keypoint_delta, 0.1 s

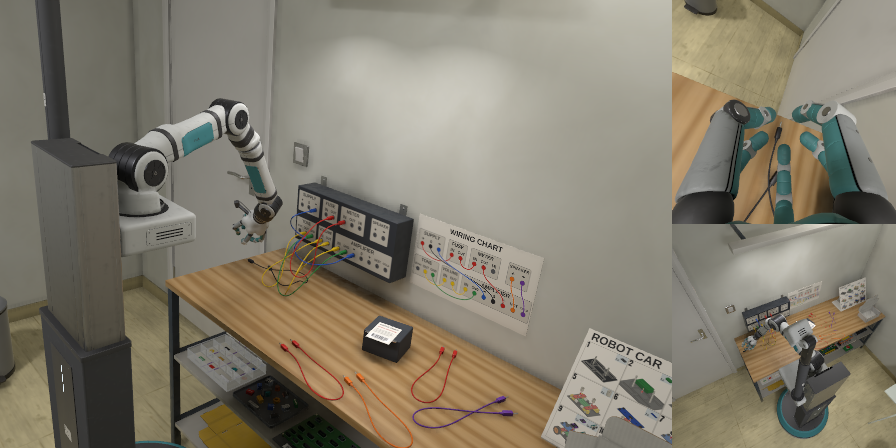R -283 786 1983, -41 69 59, 90 23 36, 42, tips 0 -29 147, 28 -9 146, 17 24 146, -17 24 146, -27 -9 147. Base. Camera 1688, 3 34 94, 100 -9 0

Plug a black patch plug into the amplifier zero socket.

R503517507505502503497500499t500500499i499500500m500500500r500500500l500500500 B500500500
